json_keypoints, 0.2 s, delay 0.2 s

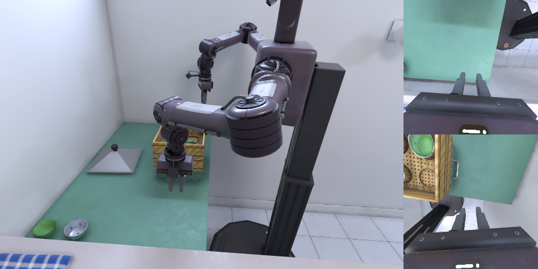R 413 -224 290, 1 0 -100, 49 -87 0, 24. L 315 371 195, 0 0 -100, -97 -26 0, 25. Base. Camera 65 900 715, 26 -84 -47, -95 -32 3
{"right": {"points": [412.2, -224.3, 409.6, 402.0, -205.0, 289.6, 423.6, -243.0, 289.6]}, "left": {"points": [314.9, 370.6, 314.7, 293.2, 364.7, 194.7, 336.7, 376.3, 194.7]}, "base": [0.0, 0.0, 0.000]}

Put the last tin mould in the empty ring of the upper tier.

{"right": {"points": [412.5, -225.3, 409.2, 402.5, -206.0, 289.2, 424.1, -244.0, 289.2]}, "left": {"points": [315.0, 369.8, 315.0, 293.3, 363.8, 195.0, 336.8, 375.4, 195.0]}, "base": [-5.1, 9.8, -0.060]}
